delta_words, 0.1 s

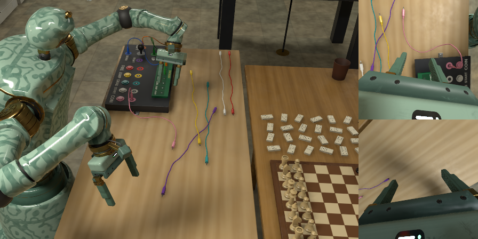R -146 847 817, 31 94 -15, -45 1 -89, 110. L -39 916 1460, -15 90 -42, -95 -1 32, 57. Base. Camera 1840, 0 60 80, 100 -1 0

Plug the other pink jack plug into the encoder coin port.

R right 0 L right 12 up 1 near 60 tipnear 9 ccw 6 tipleft 1 B500500500
